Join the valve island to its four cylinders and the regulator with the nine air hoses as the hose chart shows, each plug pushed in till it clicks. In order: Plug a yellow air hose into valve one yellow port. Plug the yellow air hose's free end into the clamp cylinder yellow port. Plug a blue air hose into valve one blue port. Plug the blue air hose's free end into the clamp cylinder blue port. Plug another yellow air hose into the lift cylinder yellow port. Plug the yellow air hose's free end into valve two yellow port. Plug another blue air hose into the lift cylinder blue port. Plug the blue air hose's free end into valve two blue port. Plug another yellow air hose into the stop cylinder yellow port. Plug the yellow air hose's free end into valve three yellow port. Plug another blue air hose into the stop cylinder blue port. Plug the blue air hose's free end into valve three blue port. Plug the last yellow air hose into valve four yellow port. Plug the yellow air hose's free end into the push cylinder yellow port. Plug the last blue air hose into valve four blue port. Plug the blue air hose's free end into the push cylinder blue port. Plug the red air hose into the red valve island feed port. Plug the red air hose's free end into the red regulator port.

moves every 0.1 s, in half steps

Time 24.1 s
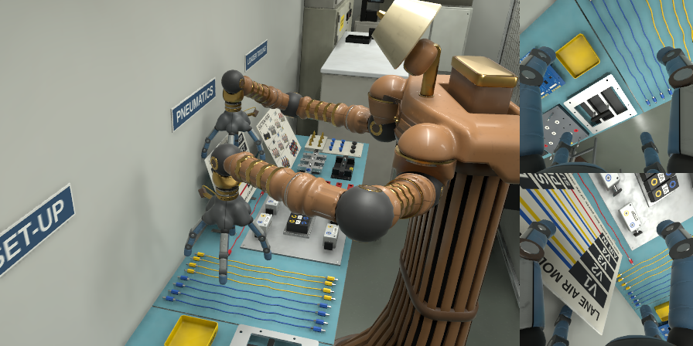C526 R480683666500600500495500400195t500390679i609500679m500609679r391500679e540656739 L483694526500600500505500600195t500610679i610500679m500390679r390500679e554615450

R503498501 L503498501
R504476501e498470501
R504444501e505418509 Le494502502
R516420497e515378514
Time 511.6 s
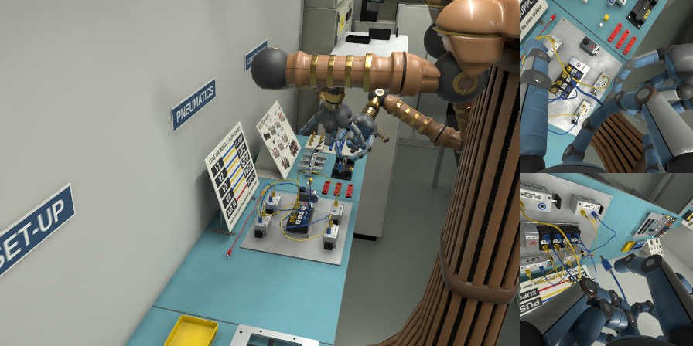C526 R588685675453565440454424454000t500532636i530500678m500477586r471500679e704668659 L573667670512589543536455582000t500507663i623500675m501492662r385500677e511573556

R475522471501502490500e499496529
R478518472501500494500e490504514
R479514473
R482510476
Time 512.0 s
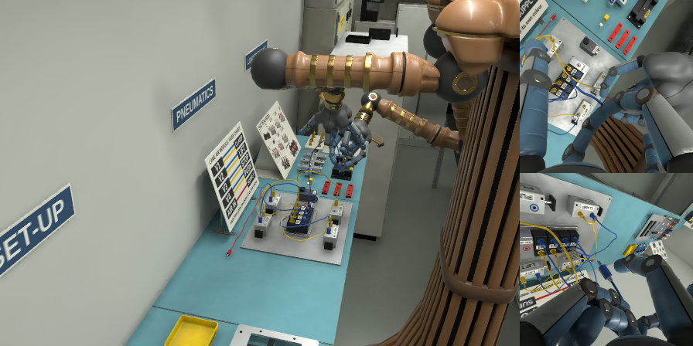C526 R583690669456567440452426453000t500532636i530500678m500477587r471500679e703668663 L573667670512589543537455582000t500507663i623500675m501492662r385500677e511573556

R492504484
hold
hold
hold
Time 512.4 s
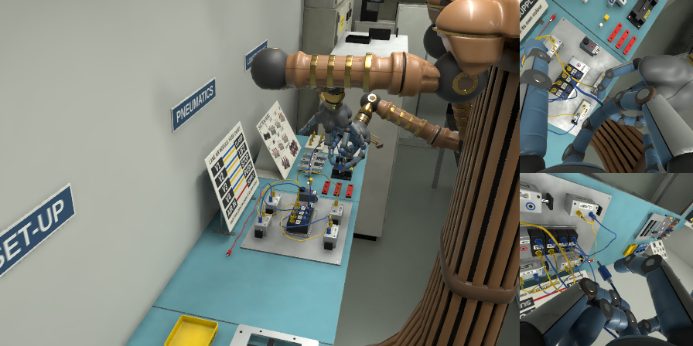C526 R582690668455567440452426453000t500532636i530500678m500477587r471500679e703668663 L573667670512589543537455582000t500507663i623500675m501492662r385500677e511573556

R501498497i492500500r508500500
hold
Ri492500500r508500500
Ri492500500r508500500
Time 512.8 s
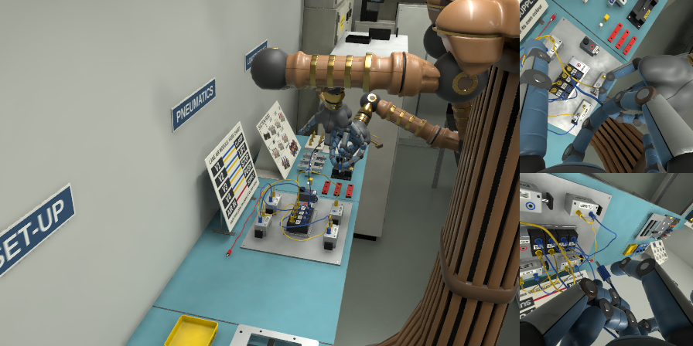C526 R582690668455567440452426453000t500531635i522500679m500477587r479500679e703668663 L573667670512589543536455582000t500507663i623500675m501492662r385500677e511573556

Ri492500500r508500500
Ri491500499r510500498
Ri489500497r512500496
Ri488499495r513500494
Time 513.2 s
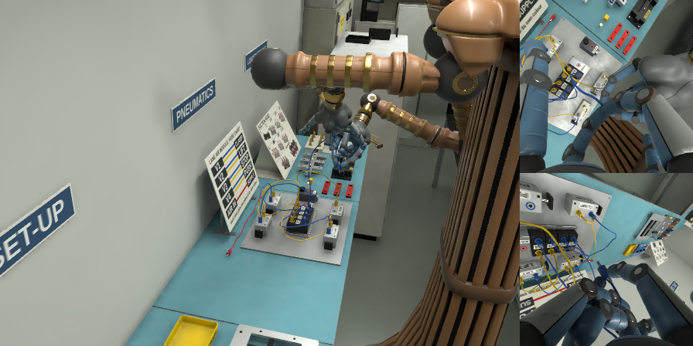C526 R582690668455567440452426453000t500532636i515501680m500477587r487500679e703668663 L573667670512589543537455582000t500507663i623500675m501492662r385500677e511573556

Ri486499494r513500494
Ri486499493
hold
Rr513501493
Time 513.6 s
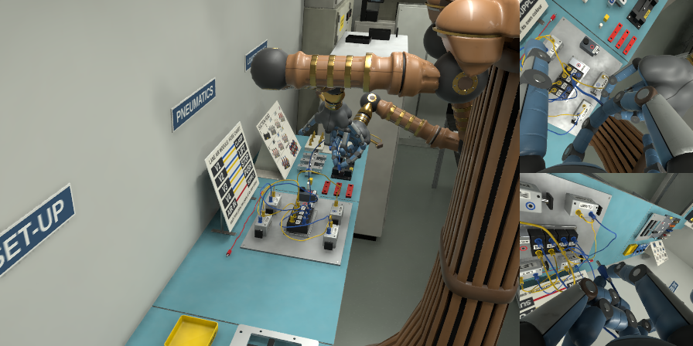C526 R582690668455567440452426453000t500531635i515501680m500477587r487499679e703668663 L573667670512589543537455582000t500507663i623500675m501492662r385500677e511573556

Ri484499492r517501490
Ri482499490
hold
Rr517501490
hold
Ri482499489
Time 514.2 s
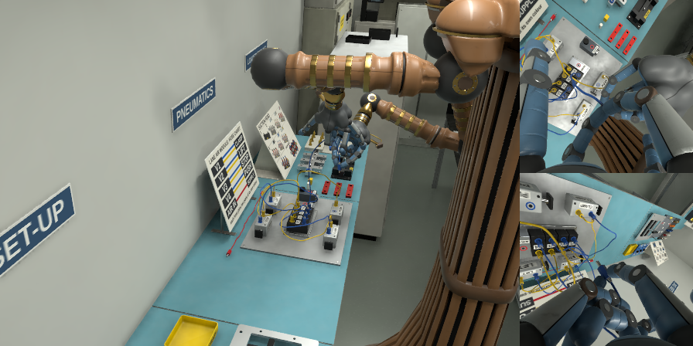C526 R582690668455567440452426453000t500532636i515501680m500477587r487499679e703668663 L573667670512589543537455582000t500507663i623500675m501492662r385500677e511573556

hold
hold
hold
hold
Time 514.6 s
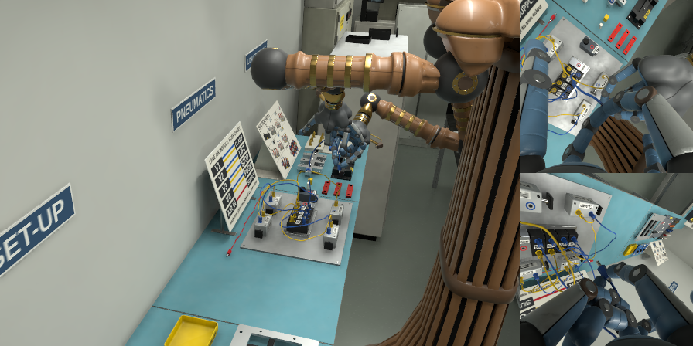C526 R582690668455567440452426453000t500531635i514501680m500477587r487499679e703668663 L573667670512589543537455582000t500507663i623500675m501492662r385500677e511573556

R503520498501500502500 L500520496
R506542499500500504500 L500546496500498500500
R508556502500500507500 L500564496e503538505
R509566504501500509500 L500572496e506546506
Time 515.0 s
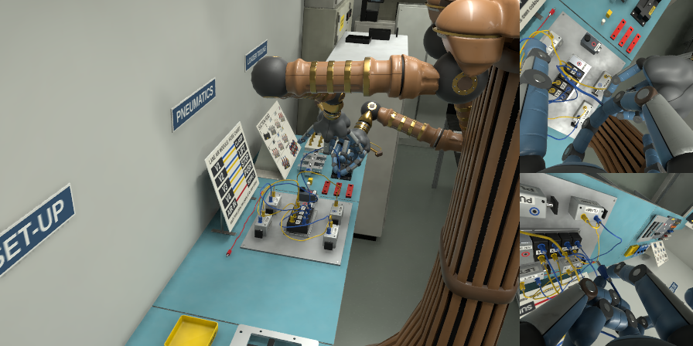C526 R583700669453565440455424453000t500532636i514501680m500477587r487499679e706667661 L572678670512589543536455582000t500507663i623500675m501492662r385500677e511579557

R510576508504500510500 L498582501500498500500e508558505
R509582515504500510500 L500588507e513564513
R511580533503502508500 L501586525502498499500e519564526
R510574546 L503580543
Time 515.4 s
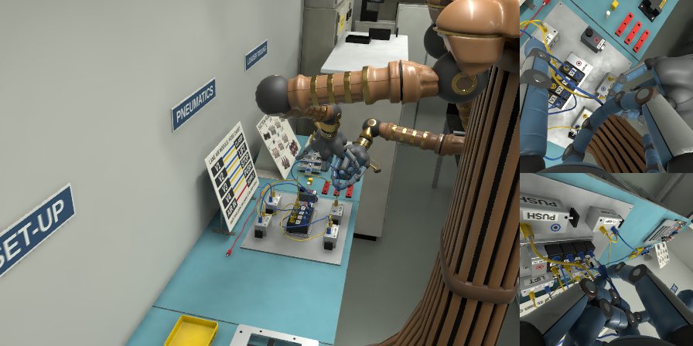C526 R585717675449562441459422452000t500532635i514501680m500477587r487499679e708666659 L572697675513589544534455582000t500507663i623500675m501492662r385500677e514592560

R508568547501500502500 L505572546500498500500
R505564542 L504564537
R500558523 L501556521
R499552503 L498552504
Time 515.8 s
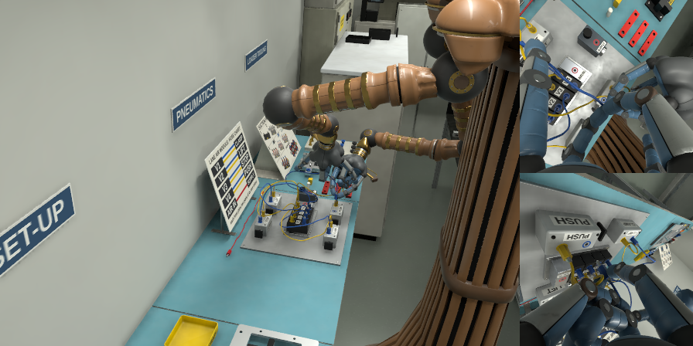C526 R585731682449562440460421453000t500532636i514501680m500477587r487499679e703669661 L572711682512590543534456583000t500507663i623500675m501492662r385500677e519602568

R499542494 L499542494
R499532494 L500532493
R500518496 L501518494e503506505
R502506499 Le500498504
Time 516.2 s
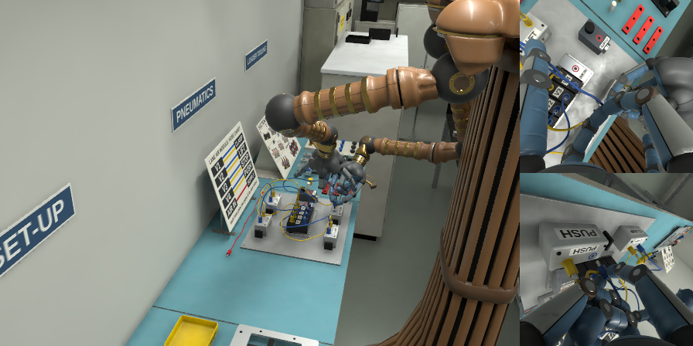C526 R585738681449562441460422452000t500532635i514501680m500477587r487499679e701670660 L572717681512589543534455583000t500507663i623500675m501492662r385500677e521607568

hold
hold
hold
hold
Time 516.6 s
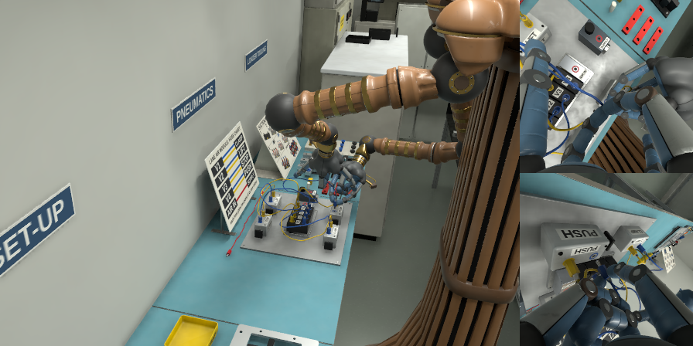C526 R585738682449563441460422452000t500532636i514501680m500477587r487499679e701670660 L572717681512589543534455583000t500507663i623500675m501492662r385500677e521607568

L501498497
hold
hold
hold
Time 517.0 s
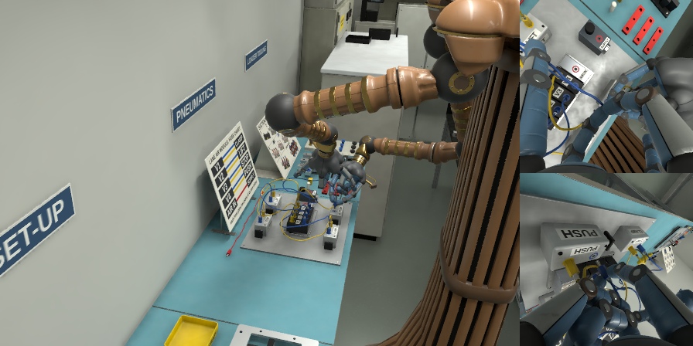C526 R585738682449563441460422452000t500532636i514501680m500477586r487499679e701670660 L572717681512589543534455583000t500507663i623500675m501492662r385500677e521607568

hold
hold
hold
hold
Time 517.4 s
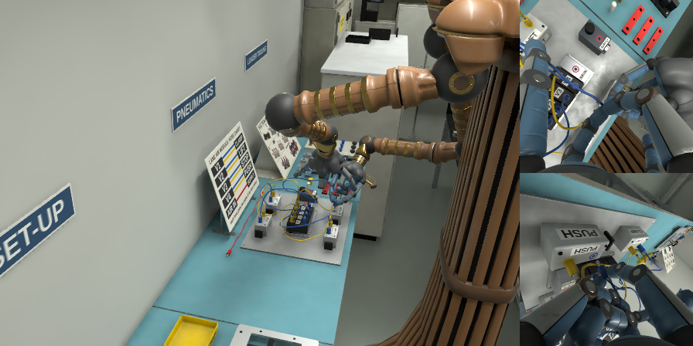C526 R585738682449563441460422452000t500532635i514501680m500477587r487499679e701670660 L572717681512589543534455583000t500507663i623500675m501492662r385500677e521607568

hold
hold
hold
hold
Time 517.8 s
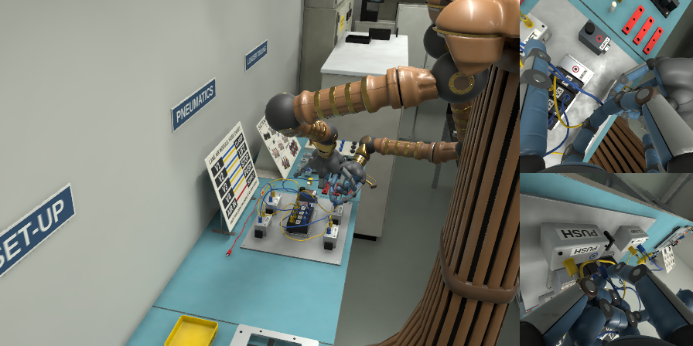C526 R585738682449563441460422452000t500532636i514501680m500477586r487499679e701670660 L572717681512589543534455583000t500507663i623500675m501492662r385500677e521607568

hold
hold
hold
hold
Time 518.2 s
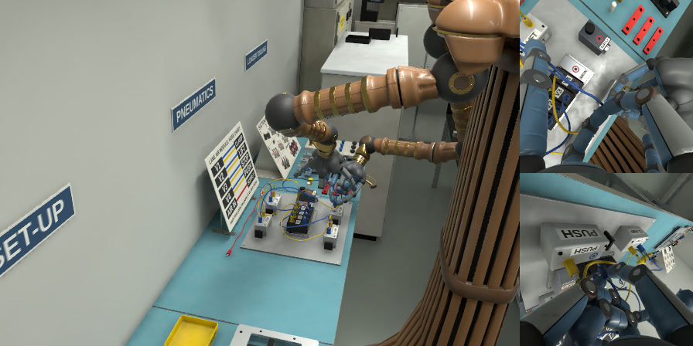C526 R585738682449563441460422452000t500532635i514501680m500477587r487499679e701670660 L572717681512589543534455583000t500507663i623500675m501492662r385500677e521607568

hold
hold
hold
hold
hold
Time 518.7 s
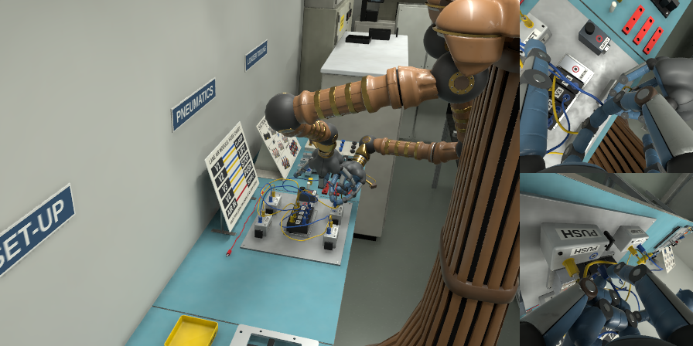C526 R585738682449563441460422452000t500532636i514501680m500477586r487499679e701670660 L572717681512589543534455583000t500507663i623500675m501492662r385500677e521607568

hold
hold
hold
hold
R501504497498500504500 L501504497
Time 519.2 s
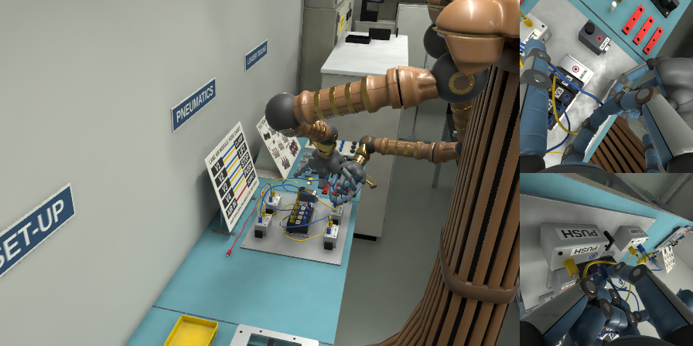C526 R585738682449562441460422452000t500532635i514501680m500477587r487499679e701670660 L572717681512589543534455583000t500507663i623500675m501492662r385500677e521607568

R502508499497500507500 L501508497
R502510499 L502508496
R502508496 L503508498
R502506496 L502506499
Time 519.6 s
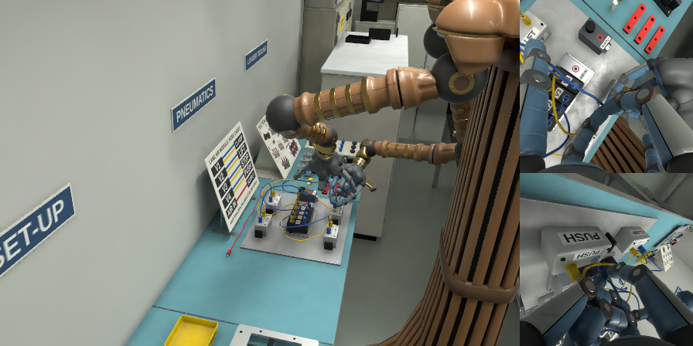C526 R585740682447560440462420453000t500532635i514501680m500477586r487499679e700670660 L572719681512589543534455583000t500507663i623500675m501492662r385500677e522608568

R501504497 L501506497
R501506497 L502506496
R501508497 L502506496
R501508497 L502508496
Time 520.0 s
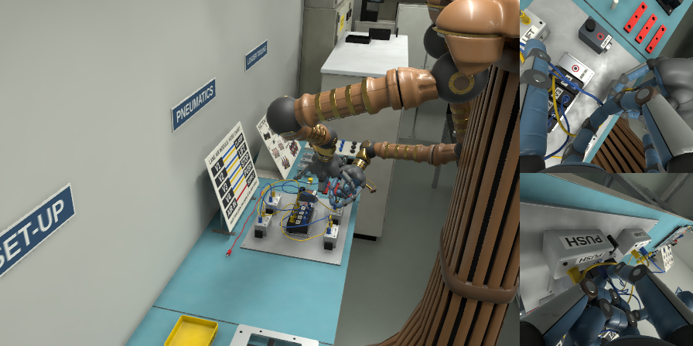C526 R585741682447560440462420453000t500532635i514501680m500477587r487499679e700670660 L572721681512589543534455583000t500507663i623500675m501492662r385500677e522609568

R502510499 L501510497
R502512499 L501510497
R502514499 L501508497
R502516499
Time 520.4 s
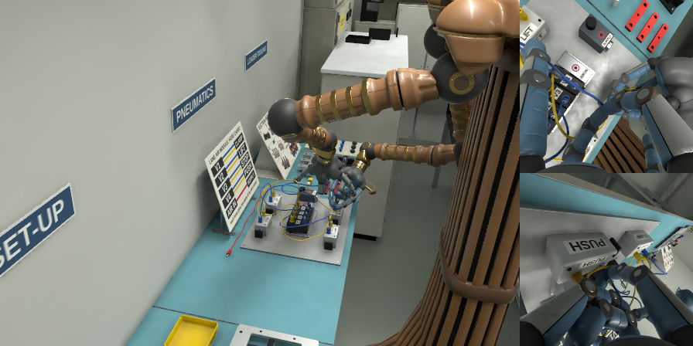C526 R585744682447560440462420453000t500532635i514504680m500477586r488502679e699671660 L572723681512589543534455583000t500507663i623500675m501492662r385500677e523611568

R503516498 L502500499
R502516496
R501514497
hold
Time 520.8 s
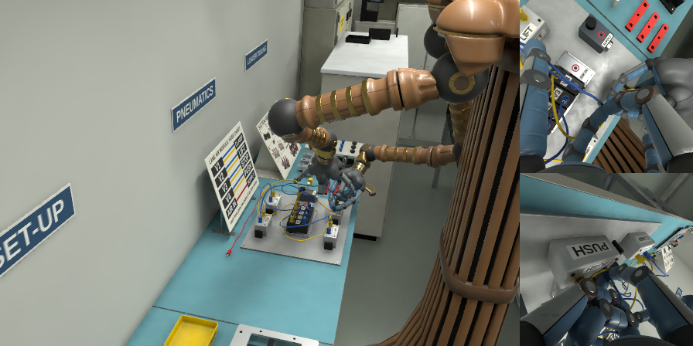C526 R585745682447560440462420453000t500532635i515506680m500477587r488504679e698671660 L572723681512589543534455583000t500507663i623500675m501492662r385500677e523611569

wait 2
Ri505499500r494500500
Ri508500501r492500501
Ri508500501r492500501
Ri508499500r492499500
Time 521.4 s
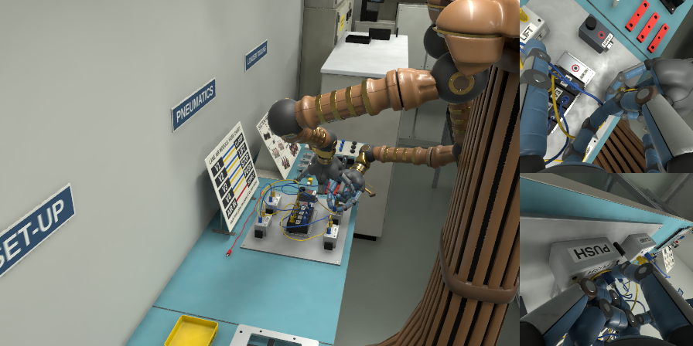C526 R585747682447560440462420453000t500532635i521506680m500477586r481505679e698671660 L572723681512589543534455583000t500507663i623500675m501492662r385500677e523611569

Ri508497500r492497500
Ri507496500r492497500
Ri505496500r493497501
Rr496498500
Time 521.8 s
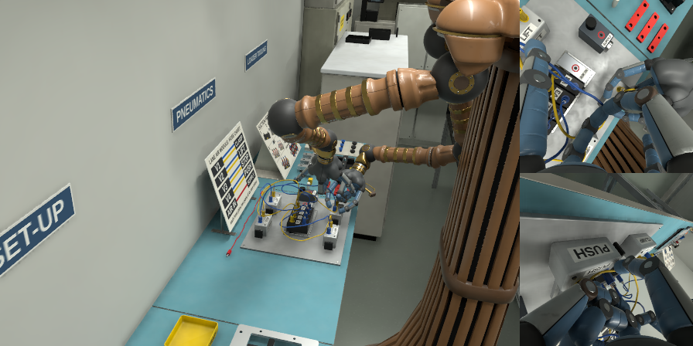C526 R585746682447560440462420453000t500532635i529502680m500477587r473501679e698671660 L572723681512589543534455583000t500507663i623500675m501492662r385500677e523611568

hold
hold
hold
R510490505i500499499 L510504482499498498500
R519480516 L517512466500494496500
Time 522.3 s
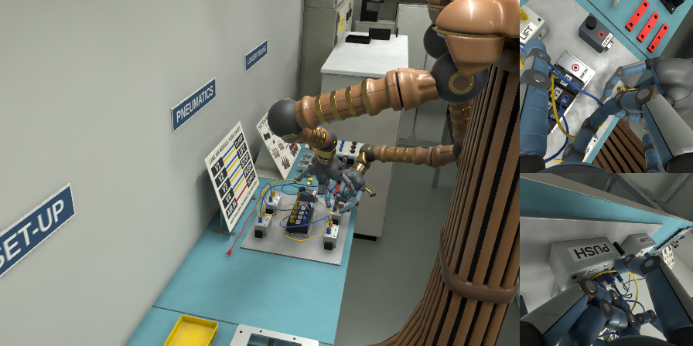C526 R586746683447560440462420453000t500532635i530501679m500477586r471500679e699671660 L572723680512589543533455583000t500507663i623500675m501492662r385500677e523611568

R526472526 L521516459500490496500
R529466527 L525518456500490496500
R530466529 L521516461500490496500
R527470528e510492513 L516512469498492497500
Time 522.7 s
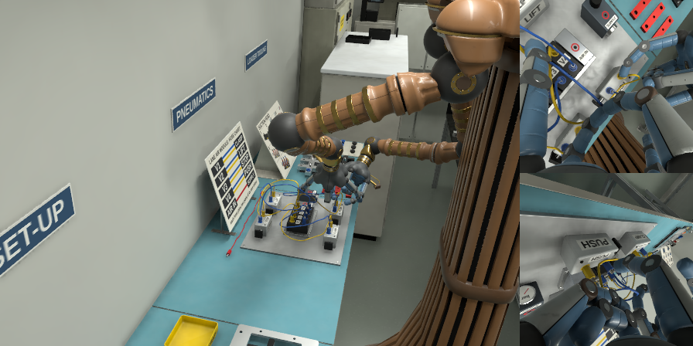C526 R591739689447561441462420453000t500532635i530500679m500477587r469500679e702669661 L577727672512589544525455585000t500507663i623500675m501492662r385500677e523619559

R522474524 L510506482
R518480517 L505502492
R510490508
Rm500501515
